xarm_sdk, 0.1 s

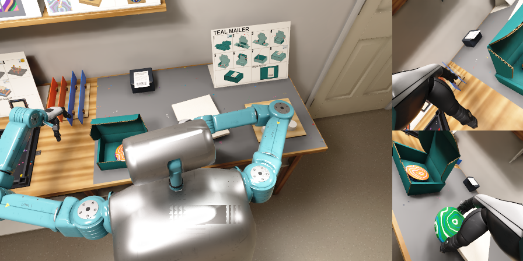R 427 -84 926, -1 0 -100, 93 37 -1, 87, tips 15 -3 125, 22 99 126, 4 98 126. L 559 407 978, 0 0 -100, -96 27 0, 96, tips 15 12 123, 21 -104 125, 4 -106 125. Base. Camera -205 12 1887, 56 -12 -82, -22 -98 0
right.set_servo_cartesian([426.5, -84.4, 926.3, -179.6, -0.1, 111.4])
right.set_gripper_position(770)
right.move_thumb(14.9, -3.4, 124.8)
right.move_index(21.6, 98.8, 125.6)
right.move_middle(4.1, 98.4, 125.5)
left.set_servo_cartesian([558.8, 406.6, 978.5, 179.9, 0.0, -105.5])
left.set_gripper_position(850)
left.move_thumb(15.4, 12.0, 123.0)
left.move_index(21.2, -104.1, 124.8)
left.move_middle(4.0, -105.9, 125.3)
base.move(0.0, 0.0, 0.0)

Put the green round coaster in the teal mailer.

right.set_servo_cartesian([407.5, -23.2, 927.3, -180.1, -0.3, 115.9])
right.set_gripper_position(640)
right.move_thumb(17.9, 39.6, 121.8)
right.move_index(20.2, 70.5, 126.6)
right.move_middle(4.7, 84.1, 125.2)
left.set_servo_cartesian([558.7, 406.7, 978.7, 179.9, 0.0, -105.5])
left.move_thumb(15.4, 11.8, 123.6)
left.move_index(21.1, -105.4, 124.4)
left.move_middle(3.9, -106.1, 125.3)
base.move(-0.1, 0.2, 0.0)
